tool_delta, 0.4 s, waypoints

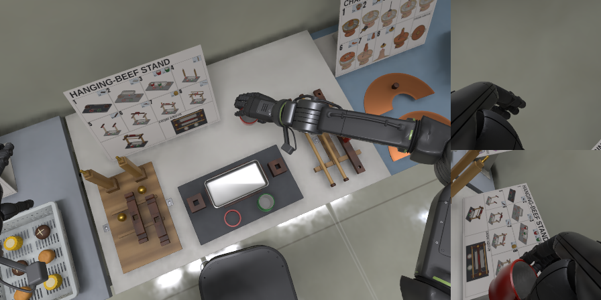R 68 761 323, -14 95 28, -92 -22 31, 50, tips 14 10 107, 22 74 108, 3 71 105, -10 84 102, -23 83 89. L -330 473 95, -9 80 59, 13 60 -79, 81, tips 13 10 103, 18 -89 104, 3 -89 105, -11 -90 102, -24 -88 86. Base. Camera 1047, 0 96 28, 100 0 0

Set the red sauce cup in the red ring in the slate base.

R612478489495510465485t501516499i500494501m500493499r500500500l500500500 L500500500500500500500 B500500500
